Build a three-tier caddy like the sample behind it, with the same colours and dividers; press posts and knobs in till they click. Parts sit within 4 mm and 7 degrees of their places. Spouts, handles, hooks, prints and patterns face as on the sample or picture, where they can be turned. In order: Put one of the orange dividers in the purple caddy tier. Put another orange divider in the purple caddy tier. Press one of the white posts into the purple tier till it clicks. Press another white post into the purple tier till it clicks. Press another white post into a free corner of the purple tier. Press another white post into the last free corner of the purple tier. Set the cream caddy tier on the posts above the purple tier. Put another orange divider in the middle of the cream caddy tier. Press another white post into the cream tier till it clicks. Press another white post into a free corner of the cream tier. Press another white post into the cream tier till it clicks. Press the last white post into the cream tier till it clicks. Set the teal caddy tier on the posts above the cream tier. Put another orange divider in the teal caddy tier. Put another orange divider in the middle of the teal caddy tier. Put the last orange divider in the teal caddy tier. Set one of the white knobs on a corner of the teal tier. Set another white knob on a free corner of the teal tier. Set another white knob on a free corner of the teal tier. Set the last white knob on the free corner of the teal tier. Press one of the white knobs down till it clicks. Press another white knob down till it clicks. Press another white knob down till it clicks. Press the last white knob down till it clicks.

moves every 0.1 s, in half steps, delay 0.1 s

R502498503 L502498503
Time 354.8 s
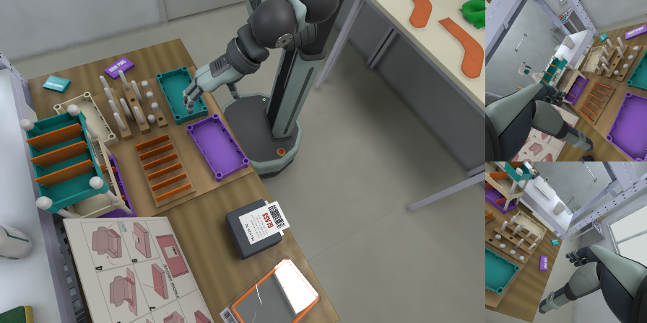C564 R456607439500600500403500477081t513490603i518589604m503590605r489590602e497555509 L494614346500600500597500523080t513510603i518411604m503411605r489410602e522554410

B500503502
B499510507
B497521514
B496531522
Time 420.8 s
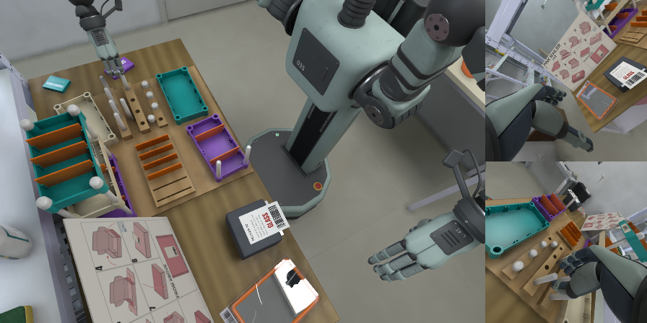C564 R417660408500600500545500411024t512521604i518558606m503558605r490558602e472600452 L575614272500600500584500554080t513510603i518411604m503411605r489410602e580554341

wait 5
R503498498
hold
R504498500
hold
hold
R503510501
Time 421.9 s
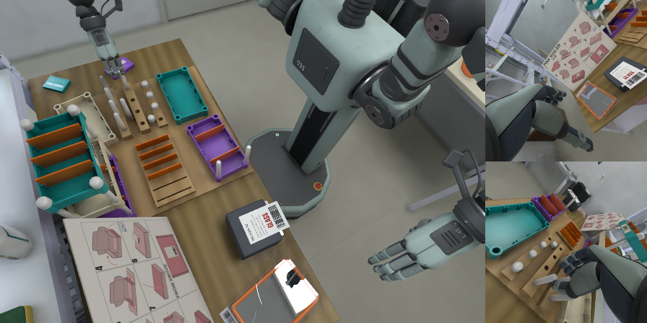C564 R418660408500600500545500411024t512521604i518558606m503558605r490558602e472599452 L575614272500600500584500554080t513510603i518411604m503411605r489410602e580554341

R502524499
R500544500
R501560502t500502500i500496499m500498500r500498500
R503568501t500506500i500493499m500495500r500495500
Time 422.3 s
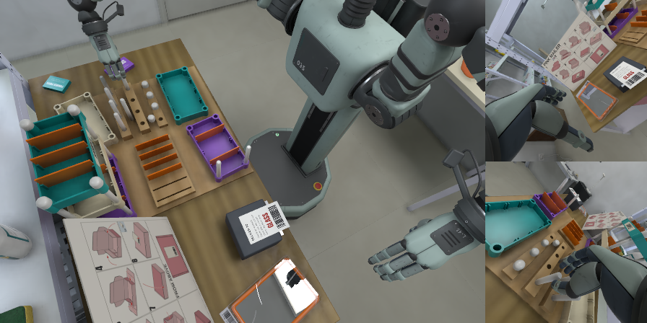C564 R417667408500600500545500411024t512521604i518558606m503558605r490558602e471604452 L575614272500600500584500554080t513510603i518411604m503411605r489410602e580554341

R503566501r500495500
R503550501i500495500m500495500r500495500
R503532501t500504500i500496500m500495500r500495500
R503514501t500504500i500496500m500495500r500495500
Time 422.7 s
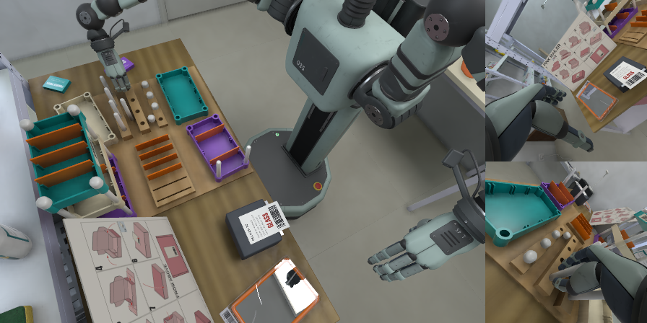C564 R417680408500600500545500411012t513527604i518551605m503552605r490552602e469610452 L575614272500600500584500554080t513510603i518411604m503411605r489410602e580554341

Rt500504500i500495500m500495500r500495500
Rt500499500i499500500m500495500r500495500
R504498500500498500500i500501500m500495500r500495500
R503488501m500495500r500495500
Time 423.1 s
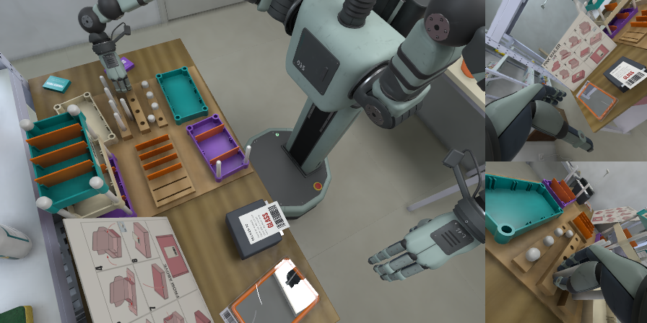C564 R417681408500600500545500411008t512527605i518549606m503546605r490546602e469611452 L575614272500600500584500554080t513510603i518411604m503411605r489410602e580554341

R503474501t501507498i500495499m500500499r500496500
R506452499t501512497i500493498m500500498r500498500
R512438498t501508498i500495499m500501499r500499500
R530446492
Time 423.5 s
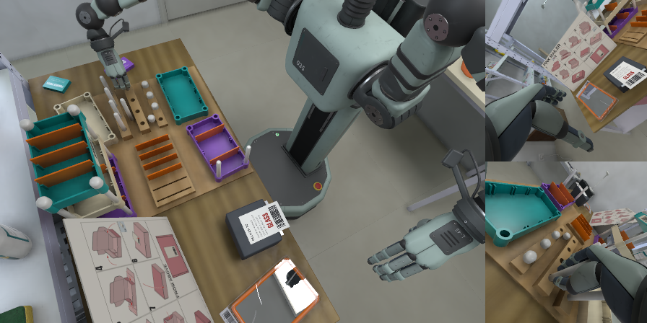C564 R418674408500600500546500411005t512529604i518549606m503545604r490542602e471605453 L575614272500600500584500554080t513510603i518411604m503411605r489410602e580554341

R551464485i499494498
R576480476t501508498i499493498e520454535
R594490470501502497500e521462541
R603494467t502509498
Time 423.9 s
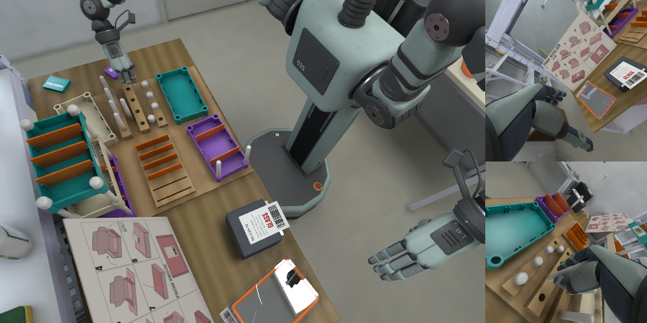C564 R430668404500600500546500411005t512529604i518549606m503545605r489542602e475594460 L575614272500600500584500554080t513510603i518411604m503411605r489410602e580554341

R605496466501500497500t502510497i499492497m500499499
R605496466t502511497m500498499
R605496466t502511496i499491496
R605494466501500497500
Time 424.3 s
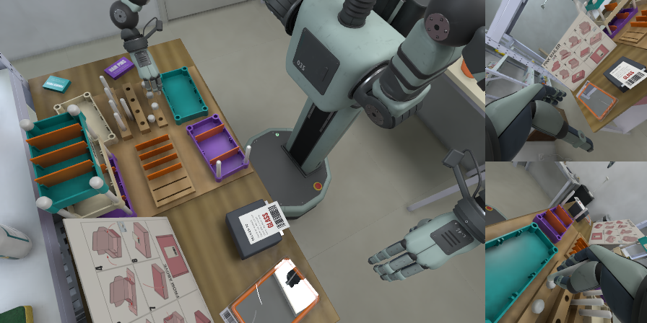C564 R451667397501600501545501411004t512530605i518549606m503545604r489542602e479589467 L575614272500600500584500554080t513510603i518411604m503411605r489410602e580554341

R606494468
R604496469
R603496467501500497500
R600496469
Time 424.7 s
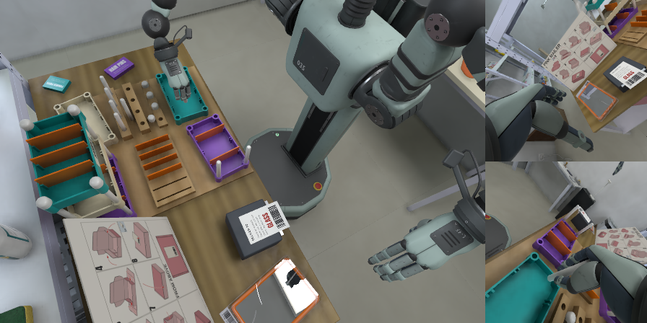C564 R476666389502600502545501411004t512530604i518549605m503544604r489542602e482586469 L575614272500600500584500554080t513510603i518411604m503411605r489410602e580554341

R594496470e498494485
R574502477e496500484
R551510485
R528518493
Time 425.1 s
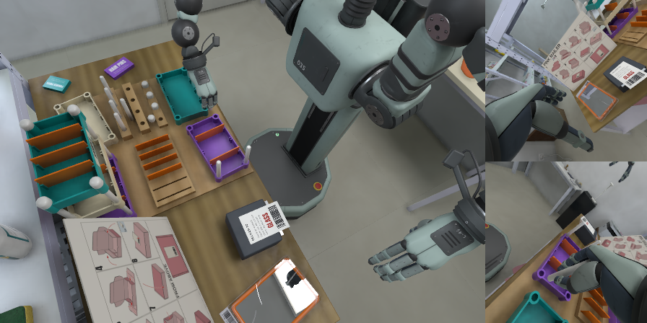C564 R490667384503600502545501411004t512530604i518549605m503544604r489542602e481585466 L575614272500600500584500554080t513510603i518411604m503411605r489410602e580554341

R511522499
R501516502
hold
hold
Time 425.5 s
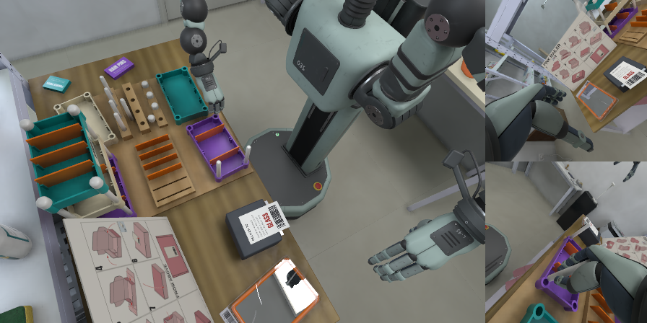C564 R493671384503600502545501411004t512530604i518549605m503544604r489542602e480587464 L575614272500600500584500554080t513510603i518411604m503411605r489410602e580554341

hold
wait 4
Rt503511497
hold
hold
